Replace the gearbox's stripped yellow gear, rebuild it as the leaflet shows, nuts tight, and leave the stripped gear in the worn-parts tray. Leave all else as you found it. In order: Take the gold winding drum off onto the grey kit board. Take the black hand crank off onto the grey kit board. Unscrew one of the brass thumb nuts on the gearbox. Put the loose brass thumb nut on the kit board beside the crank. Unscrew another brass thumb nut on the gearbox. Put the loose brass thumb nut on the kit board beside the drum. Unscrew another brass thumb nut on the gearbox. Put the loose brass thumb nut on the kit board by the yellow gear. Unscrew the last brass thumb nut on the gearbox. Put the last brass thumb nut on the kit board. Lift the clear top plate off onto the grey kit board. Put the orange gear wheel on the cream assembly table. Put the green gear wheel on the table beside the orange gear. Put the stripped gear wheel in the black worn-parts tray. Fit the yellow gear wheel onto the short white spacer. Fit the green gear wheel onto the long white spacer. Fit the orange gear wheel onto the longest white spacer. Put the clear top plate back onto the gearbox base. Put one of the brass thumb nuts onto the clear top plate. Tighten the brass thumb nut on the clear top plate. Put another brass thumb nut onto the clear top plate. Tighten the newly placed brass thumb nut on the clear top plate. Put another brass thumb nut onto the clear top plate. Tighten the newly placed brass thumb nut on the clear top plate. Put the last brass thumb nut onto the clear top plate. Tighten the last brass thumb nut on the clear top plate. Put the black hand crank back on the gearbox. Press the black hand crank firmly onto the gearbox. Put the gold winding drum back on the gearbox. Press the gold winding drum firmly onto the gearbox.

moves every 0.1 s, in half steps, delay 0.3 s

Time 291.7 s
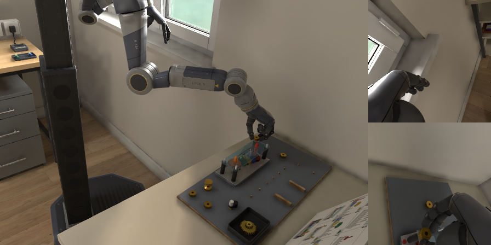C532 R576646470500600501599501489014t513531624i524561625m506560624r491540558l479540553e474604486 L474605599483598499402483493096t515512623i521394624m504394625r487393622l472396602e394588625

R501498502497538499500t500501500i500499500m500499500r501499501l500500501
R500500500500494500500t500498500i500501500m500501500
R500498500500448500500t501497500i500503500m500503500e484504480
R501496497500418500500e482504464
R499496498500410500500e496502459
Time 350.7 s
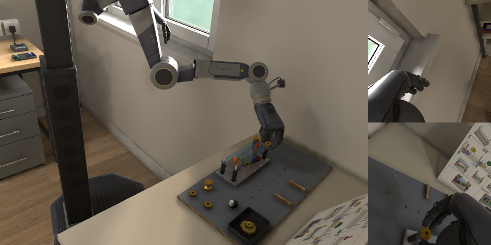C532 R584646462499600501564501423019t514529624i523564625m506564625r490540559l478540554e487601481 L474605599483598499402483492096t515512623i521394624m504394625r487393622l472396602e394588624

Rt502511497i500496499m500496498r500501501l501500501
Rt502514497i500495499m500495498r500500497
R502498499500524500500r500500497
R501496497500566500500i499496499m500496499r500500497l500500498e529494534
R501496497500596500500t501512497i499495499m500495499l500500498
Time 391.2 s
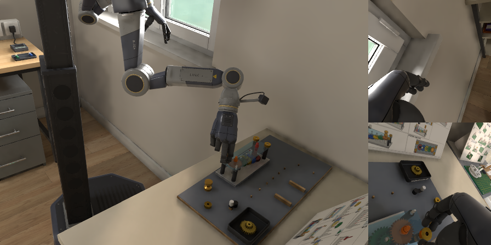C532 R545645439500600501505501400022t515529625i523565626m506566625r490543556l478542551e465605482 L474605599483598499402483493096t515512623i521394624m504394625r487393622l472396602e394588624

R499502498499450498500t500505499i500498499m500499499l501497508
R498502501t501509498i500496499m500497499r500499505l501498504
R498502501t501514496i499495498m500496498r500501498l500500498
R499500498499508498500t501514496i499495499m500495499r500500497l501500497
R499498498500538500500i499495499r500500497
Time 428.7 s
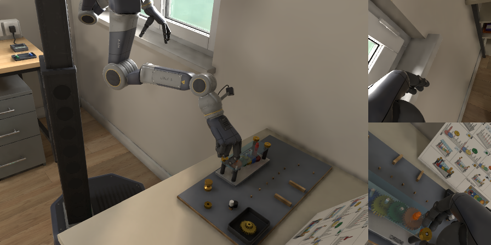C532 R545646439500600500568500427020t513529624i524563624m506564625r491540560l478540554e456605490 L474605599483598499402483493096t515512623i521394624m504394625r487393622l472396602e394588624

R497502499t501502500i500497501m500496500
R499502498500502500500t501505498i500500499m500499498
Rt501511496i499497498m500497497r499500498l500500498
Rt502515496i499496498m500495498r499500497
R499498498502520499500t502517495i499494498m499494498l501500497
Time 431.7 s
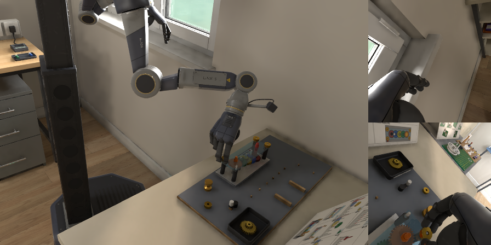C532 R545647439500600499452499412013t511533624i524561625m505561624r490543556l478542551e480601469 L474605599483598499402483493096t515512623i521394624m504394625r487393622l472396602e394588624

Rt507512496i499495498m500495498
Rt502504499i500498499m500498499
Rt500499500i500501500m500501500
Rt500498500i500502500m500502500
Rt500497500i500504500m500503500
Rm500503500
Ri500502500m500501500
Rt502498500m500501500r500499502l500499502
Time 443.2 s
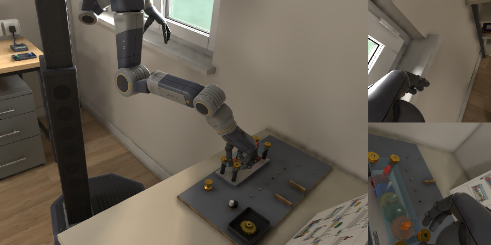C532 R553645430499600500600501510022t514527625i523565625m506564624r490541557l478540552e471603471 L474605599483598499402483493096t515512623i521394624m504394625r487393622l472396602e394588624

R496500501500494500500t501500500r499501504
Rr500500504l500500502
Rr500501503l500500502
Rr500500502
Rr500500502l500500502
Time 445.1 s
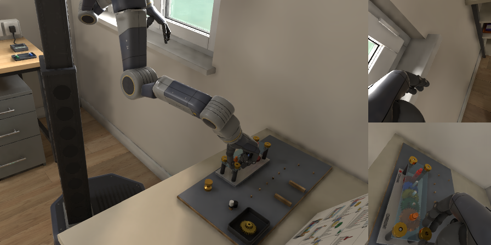C532 R553646430499600500596500527017t514531624i523563625m506562624r490540565l479539558e471603472 L474605599483598499402483493096t515512623i521394624m504394625r487393622l472396602e395588624

R504492501497588499500l500500498e492504535
R504494499499586498500r500500497l500500498e505502526
R502494499499586498500t504513496l500500498
R502494499497586499500t504512497e527496505
R502496499497560499500t502505498i500498499m500499499
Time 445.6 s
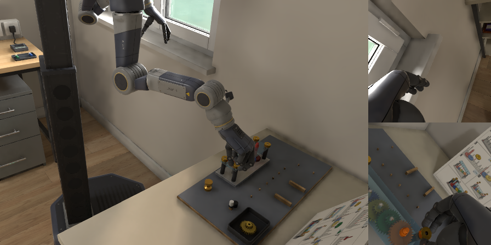C532 R553646430499600501581501441014t513532624i523562625m506561624r490540561l479540554e466605484 L474605599483598499402483492096t515512623i521394624m504394625r487393622l472396602e395588624

R501498502t500499500i500501500m500501500r500500501l500500501
R500498500500480500500t500498500i500502500m500502500
R501496497500440500500t500497500i500503500m500503500
R501496497500420500500r500500501
R499496498500416500500i500501500e489502487
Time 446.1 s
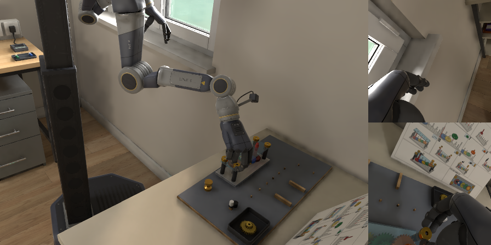C532 R553646431500600500544500410017t513530624i523563625m506562624r490540559l478540553e468605485 L474605599483598499402483493096t515512623i521394624m504394625r487393622l472396602e394588624

R499496498500414500500l500500501e498500471
R499498498500410500500e508496459
R497500499502404499500
R496502499502400499500
R496502499502394499500
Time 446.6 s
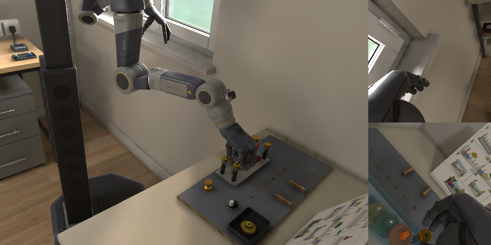C532 R554645431499600500594501466022t513528624i523565625m506564624r490540560l478540554e467605480 L474605599483598498402483492096t515512623i521394624m504394625r487393622l472396602e394588624

R496500499502412499500t502500500i500501500m500502501r500500506l501499505
R496500499502456499500t502505499i500499500m501500500r500500505l501499504
R496502501t502502501m500499501r500500504l501499504
Rt501503501i500497501m500497501
R498496501500524500500t501501500i500501500m499500500
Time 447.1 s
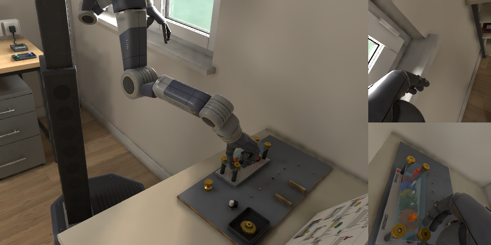C532 R553646430500600500587500549023t514528624i523565625m506565625r490540564l479539557e476601465 L475605599483598499402483492096t515512623i521394624m504394625r487393622l472396602e394588624

R498496501500566500500t501507497i500498499m500498498r500501498l500501498
R499496503500594500500t501512496i499496498m500496497r500500497l500500497
R499496503500602500500r500500497l501500497
R503494501499600498500t502511497i499496499m500496499r500500497l501500497
R503494501499594498500t503511497i500496499r500500497e482506543
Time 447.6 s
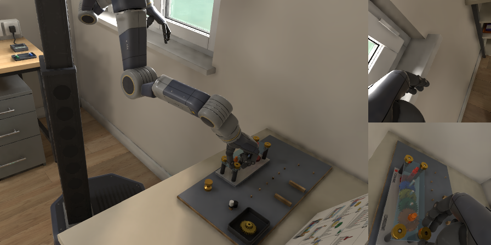C532 R553646430499600500598500519017t515531624i523563625m506563624r490540565l479539558e470604474 L474605599483598499402483493096t515512623i521394624m504394625r487393622l472396602e394588624

R504494499497588499500t503512497i500495499r500500497l500500498
R504496499498586501500m500496499r500500497l500500498e508500516
R501496497497588499500l500500498
R502496499497576499500t502508498i499498499m500498499
R500498500499542498500t501502500i500499500m500499500r500500501l500500501
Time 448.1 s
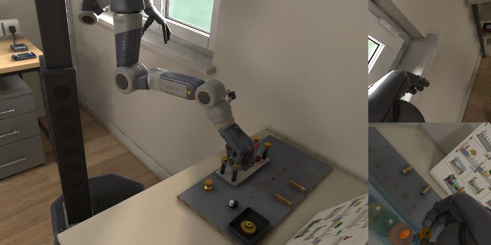C532 R553646430500600501576501435015t513532624i524562624m506561624r490540560l479539554e466605484 L474605599483598499402483493096t515512623i521394624m504394625r487393622l472396602e395588624

R500500500500502500500t500499500i500501500m500501500
R499498498500460500500t500498500i500502500m500502500
R499496498500430500500
R499496496500418500500i500501500
R501498497500414500500e496500482
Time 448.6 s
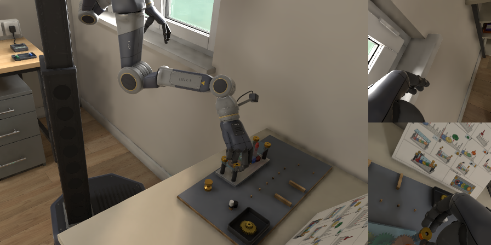C532 R553646431500600500548500413017t513530624i524562625m506562624r491540560l479539554e467605485 L474605599483598499402483493096t515512623i521394624m504394625r487393622l472396602e394588624

R502498499500412500500e504498464
R497498499500408500500e514494452
R497498499500402500500t500502499
R496502499502396499500
R496504501502396499500
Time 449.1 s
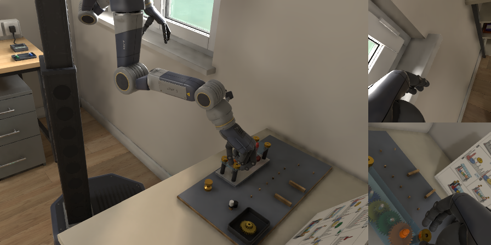C532 R554645431499600500597501474021t513528624i524564625m506564624r491540560l479539554e467605478 L474605599483598498402483492096t515512623i521394624m504394625r487393622l472396602e394588624

R497502499502432499500
R497500499502476499500t500502500
hold
hold
hold
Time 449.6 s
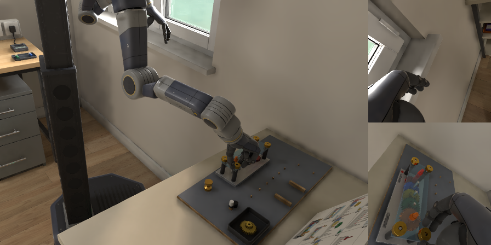C532 R553646430500600500587500550019t513529623i524564625m506564624r491540560l479539554e476601465 L475605599483598499402483493096t515512623i521394624m504394625r487393622l472396602e394588624

Rt502499501i500499501m500499501r499500506l500500505
R498500501t502501500i500501501m500501501
Rt502506499i500499500m500499500r500501503l500500503
R498498501500510500500t502513497i499495498m500495498r500501498l500501498
R498496501500548500500t502515496i499494498m500494498r500500497l501501497
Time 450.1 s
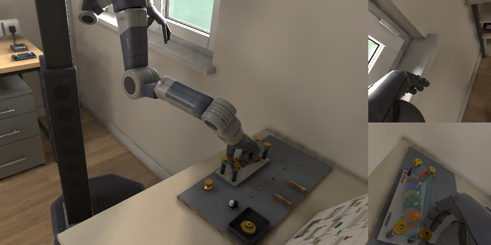C532 R553646430500600500587500550019t514529624i524563625m506563625r490540563l479539557e476601465 L474605599483598499402483493096t515512623i521394624m504394625r487393622l472396602e394588624

R499496503500586500500r500500497
R499494503500600500500i499495499r500500497l501501498
R501494504499600498500l500500498
R503494501499596498500m500495498r500500497l500500498e476508551
R504494499499588498500l500500498
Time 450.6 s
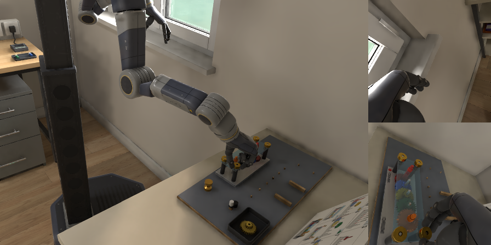C532 R553646430499600501600501508015t514532624i523562625m506562624r490540562l479540556e469604476 L474605599483598499402483493096t515512623i521394624m504394625r487393622l472396602e395588624

R504494499497586499500r500501497l500501498e501500521
R502494499497586499500
R502494499497586499500t503512497m500496499l500500499
R500496500497562499500t501505498i500498499m500498499r500499500
R500498500t500499500i500501500m500500499r500499501l500499501
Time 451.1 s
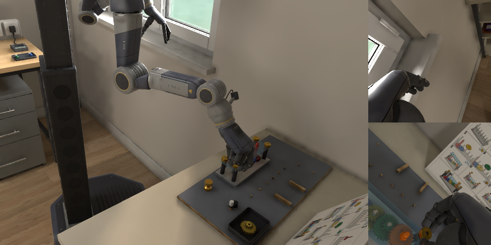C532 R553646431500600501570501429015t514532624i523562625m506561624r490541558l478541552e466605485 L474605599483598499402483493096t515512623i521394624m504394625r487393622l472396602e395588624

R500498500500478500500t500498500i500502500m500501500l500500501
R499496498502440499500t500498500i500503500m500502500
R499496496502422499500i500502500m500502500
R499496498500416500500
R502496499499414498500e503500478
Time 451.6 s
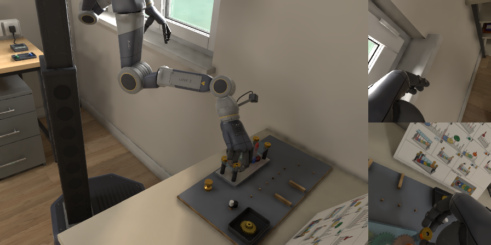C532 R553646431500600500554500416018t514530624i523563625m506563625r490540558l478541553e467605485 L474605599483598499402483493096t515512623i521394624m504394625r487393622l472396602e394588624

R499498498499410498500e508498459
R495500498500404500500
R496500499500398500500t500501500
R496502501500394500500
R496502499502414499500t501501500i500501500m500501500r500500508l501498507e540476428
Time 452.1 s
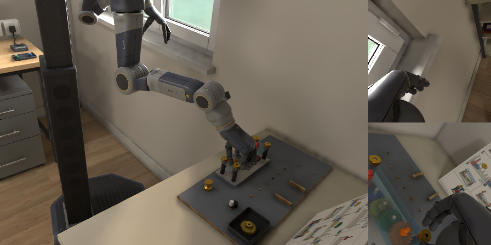C532 R553645430500600500599500483022t514528624i523565625m506565624r490540558l478541553e469605478 L474605599483598498402483492096t515512623i521394624m504394625r487393622l472396602e395588624

R497500499502456499500t502505499i500499500m500499500r500500507l501498506
R496502501t502510498i500497499m500497499r500501503l501499503
R497500503501500502500t502514497i499494499m500495499r500500497l501500497
R497498503501522502500t502512497m500496499r500500497l501500497
R499496503500566500500t502512497i499495499m500496499r500500497l501500498
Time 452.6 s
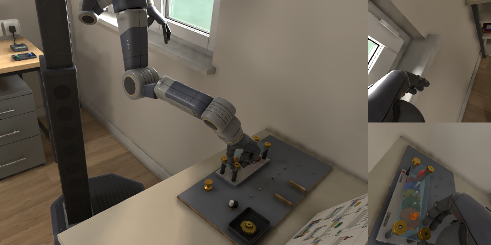C532 R553646430500600500587500550020t515530624i523565625m506564624r490540565l479539558e476601465 L475605599483598499402483493096t515512623i521394624m504394625r487393622l472396602e395588624

R501496502500596500500i500494499m500495499r500500497l500500498
R501494504500602500500l500500498
R503494503499600498500t502513496r500500497l500500498e470510562
R503496501499592498500t503513496l500501498
R502494499499586498500t504513496i499497498r499501498
